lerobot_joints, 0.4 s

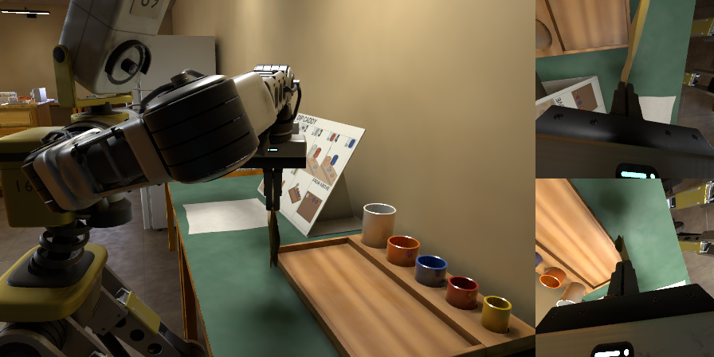R joints 114 47 -93 119 112 -89 -8, 356 -137 173, 2 10 -99, -99 16 0, 2. L joints 102 28 -81 105 -74 96 -20, 386 53 173, -2 -11 -99, -99 16 0, 2. Torso joints 307. Base. Camera 261 -785 399, 13 96 -27, 99 -13 0
{"right_j1.pos": 114.1, "right_j2.pos": 47.1, "right_j3.pos": -92.8, "right_j4.pos": 119.0, "right_j5.pos": 112.4, "right_j6.pos": -89.0, "right_j7.pos": -8.4, "right_grip.pos": 2, "left_j1.pos": 101.5, "left_j2.pos": 28.5, "left_j3.pos": -80.5, "left_j4.pos": 105.0, "left_j5.pos": -74.0, "left_j6.pos": 95.8, "left_j7.pos": -20.0, "left_grip.pos": 2, "t1.pos": 306.9, "forward.pos": 0.0, "left.pos": 0.0, "turn_left.pos": 0.0}

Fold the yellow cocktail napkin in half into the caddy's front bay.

{"right_j1.pos": 111.4, "right_j2.pos": 60.5, "right_j3.pos": -91.5, "right_j4.pos": 117.2, "right_j5.pos": 110.4, "right_j6.pos": -95.3, "right_j7.pos": -30.8, "right_grip.pos": 0, "left_j1.pos": 103.0, "left_j2.pos": 14.1, "left_j3.pos": -82.1, "left_j4.pos": 99.1, "left_j5.pos": -75.4, "left_j6.pos": 92.7, "left_j7.pos": -3.6, "left_grip.pos": 0, "t1.pos": 306.9, "forward.pos": 0.0, "left.pos": 0.0, "turn_left.pos": 0.0}
